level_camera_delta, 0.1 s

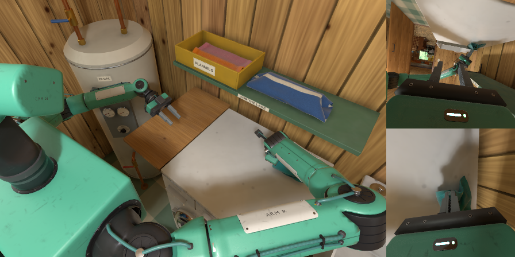R 346 814 552, 32 88 36, 57 -48 67, 3. L -105 701 675, 70 37 -61, 65 0 76, 40. Base. Camera 899, -2 75 66, 100 3 0

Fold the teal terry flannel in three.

R476480483496500504497 L500499500 B500500500
